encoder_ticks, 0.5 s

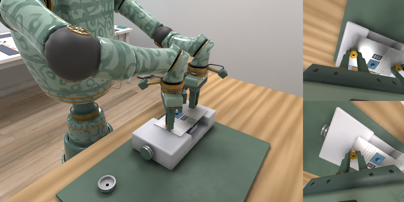R joints 82 33 -101 100 103 -89 72, 437 -137 105, 0 0 -100, -42 91 0, 22. L joints 57 3 -59 72 89 -125 -95, 491 13 104, -1 0 -100, -22 -97 0, 22. Torso joints 400. Base. Camera 561 -682 513, -28 82 -51, 95 32 0
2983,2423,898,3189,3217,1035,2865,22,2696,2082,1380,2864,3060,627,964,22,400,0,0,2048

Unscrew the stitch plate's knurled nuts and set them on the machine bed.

2944,2433,952,3197,3208,991,2187,11,2698,2086,1378,2870,3063,631,1656,11,400,0,0,2048
